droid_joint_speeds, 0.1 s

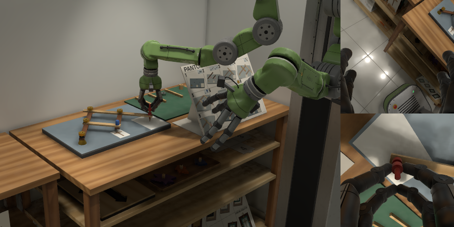R joints 46 -13 58 46 29 -107 11, 361 -517 81, -3 -10 -99, 92 -38 1, 11, tips 18 -13 146, 18 14 146, -18 5 146, -18 -6 146. L joints 21 -28 80 64 84 -123 98, 524 193 311, 41 -55 -73, -52 -80 31, 126, tips 18 74 147, 18 -74 147, -18 -74 147, -18 74 147. Torso joints 785. Base. Camera 1173 1157 809, -44 -81 -38, -88 47 2

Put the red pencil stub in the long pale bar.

[0.00, 0.00, 0.00, 0.00, 0.00, 0.00, 0.00, 1.00, 0.000, -0.050, 0.020, -0.010, 0.060, 0.030, 0.000, 0.060, 0.025, 0.000, -0.056, 0.031, 0.00, 0.00, 0.00, 0.00, 0.00, 0.00, 0.00, 0.00, 0.000, 0.000, 0.000, 0.000, 0.000, 0.000, 0.000, 0.000, 0.000, 0.000, 0.000, 0.000, 0.000, 0.000, 0.000, 0.00]
